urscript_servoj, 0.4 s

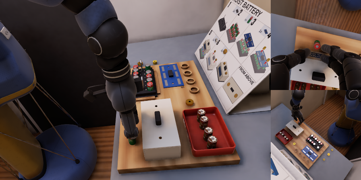R joints 15 130 -38 123 -54 21 43, 391 -714 108, 0 -1 -100, 35 94 -1, 26, tips 0 -25 177, 15 23 178, -15 23 178. Torso joints 539. Base. Camera 287 -1038 515, 30 71 -64, 86 -50 -15
servoj([0.2584, 2.2668, -0.6579, 2.1540, -0.9374, 0.3711, 0.7456])
rq_move(212)
set_thumb([0.000, -0.025, 0.177])
set_index([0.015, 0.023, 0.178])
set_middle([-0.015, 0.023, 0.178])
set_torso([0.539])
set_base([0.000, 0.000, 0.0000])

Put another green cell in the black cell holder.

servoj([0.2525, 2.2526, -0.6598, 2.1533, -0.9351, 0.3661, 0.7494])
set_index([0.015, 0.024, 0.178])
set_base([0.000, 0.000, 0.0005])
